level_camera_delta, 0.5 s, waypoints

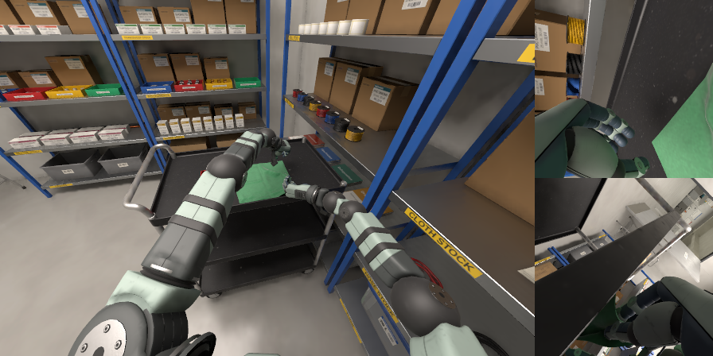R 84 458 533, -17 15 97, -98 8 -19, 0, tips 12 33 106, 19 42 106, 5 41 107, -11 38 102. L 60 447 710, -16 87 47, -89 8 -45, 25, tips 13 -21 104, 17 -58 105, 3 -58 105, -11 -58 102. Head 32 39. Camera 1359, 0 63 77, 100 0 0

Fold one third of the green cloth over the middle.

R499500500t503525489i498487495m499491496r500501500 L500502504500500501500t500500500i500500500m500500500r500500500
